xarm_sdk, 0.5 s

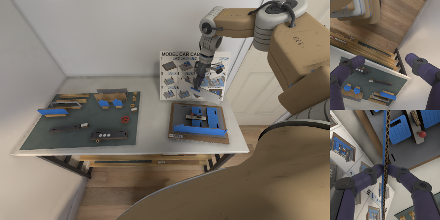R 438 -468 181, -2 7 -100, -40 91 8, 0, tips 0 -8 146, 0 8 147. L 177 296 504, 0 1 -100, 4 100 1, 60, tips 0 39 146, 0 -38 146. Base. Head -31 52. Camera 75 -43 651, 53 -32 -78, -52 -85 0
right.set_servo_cartesian([437.7, -468.1, 180.6, 175.7, 0.5, -156.4])
right.set_gripper_position(0)
right.move_thumb(0.0, -8.2, 146.0)
right.move_index(0.0, 7.7, 147.0)
left.set_servo_cartesian([176.7, 295.6, 503.7, 179.5, 0.2, 177.6])
left.set_gripper_position(403)
left.move_thumb(0.0, 38.6, 145.8)
left.move_index(0.0, -37.8, 146.4)
base.move(0.0, 0.0, 0.0)
head.move(-31.5, 51.5)

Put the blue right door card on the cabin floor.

right.set_servo_cartesian([440.9, -467.1, 180.0, 175.7, 0.2, -156.4])
right.move_thumb(0.0, -1.1, 143.1)
right.move_index(0.0, -2.4, 141.9)
left.set_servo_cartesian([180.6, 297.3, 503.1, 179.6, 0.0, 177.6])
left.set_gripper_position(406)
left.move_thumb(0.0, 38.8, 145.9)
left.move_index(0.0, -38.1, 146.4)
base.move(-3.1, -1.6, -0.5)
